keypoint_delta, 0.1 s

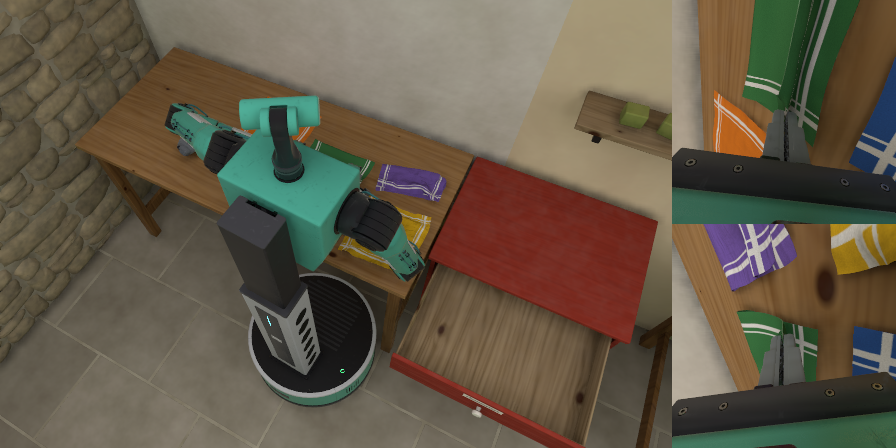R 31 1556 1161, 32 72 62, -33 70 -63, 2. L -181 1555 1283, 35 70 62, -31 71 -63, 2. Base. Camera 2385, -3 85 52, 100 4 0

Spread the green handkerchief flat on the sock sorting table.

R500502499499502498502496504 L499501499498504498501497504
